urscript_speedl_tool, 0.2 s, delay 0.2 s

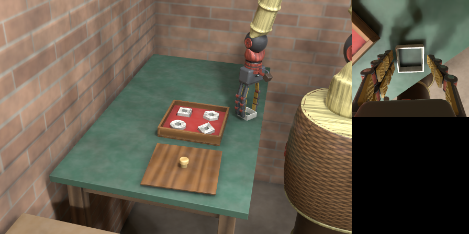R 302 766 1419, 0 100 0, 80 0 60, 67. Base. Camera 1601, 1 50 87, 100 -2 0

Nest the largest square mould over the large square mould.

speedl(in_tool([0.001, 0.000, 0.003, 0.00, -0.01, 0.00]), a=5)
rq_move(162)
set_base([0.000, 0.000, 0.00])
